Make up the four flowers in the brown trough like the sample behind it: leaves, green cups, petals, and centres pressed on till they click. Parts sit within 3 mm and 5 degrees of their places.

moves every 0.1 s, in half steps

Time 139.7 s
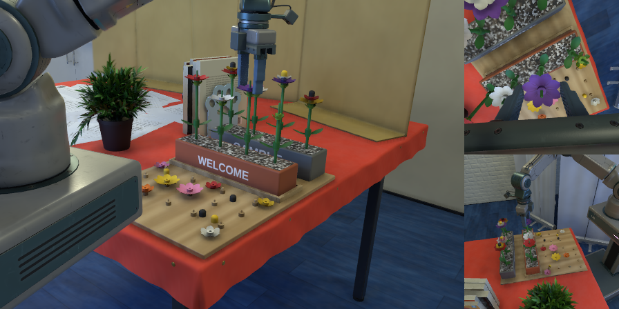C520 R512554499499600499547500412062e511475415

hold
hold
hold
hold
R498476500500504500500
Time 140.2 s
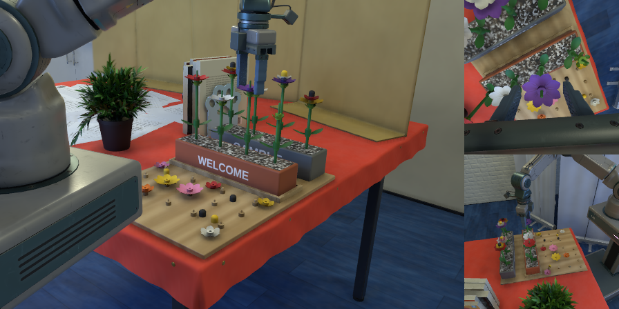C520 R512553499499600499547500412063e512475415

R494456497500508500497
R477454492500510500500
R455474487500514500500
R436508484500522500500
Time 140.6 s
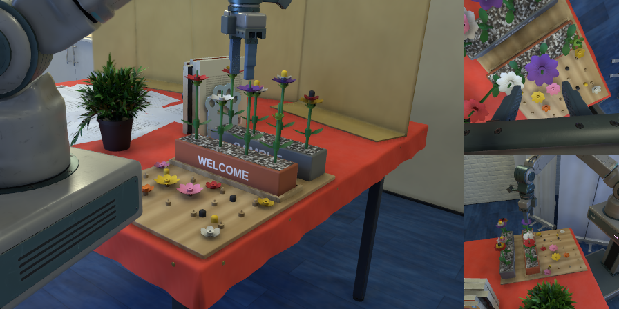C520 R506546497500600500539500408060e508468413

R420542480500528500500
R418564479500534500500
R420574480500536500500e493498519
R422578480500538502500
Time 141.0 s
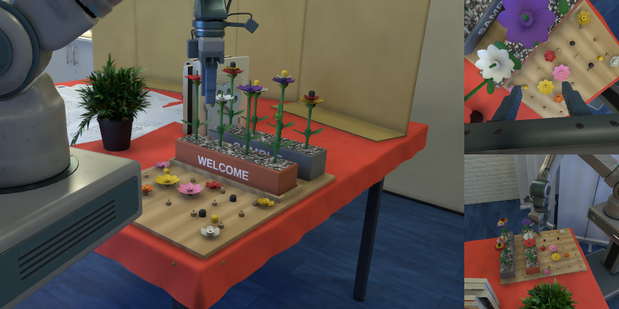C520 R488560493500600499514499401060e506465415

R426582481500538502500
R434586484500538500500
R438590484500536500500
R448596486500534500500
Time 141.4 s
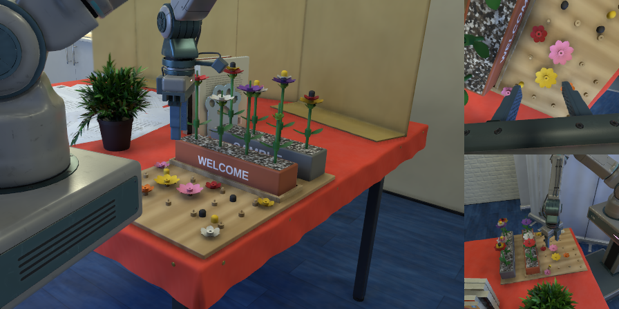C520 R473580490500600499486499401060e503467425

R457596487500530500500
R473580492500522502500
R486558496502516500500
R496532499502508500500
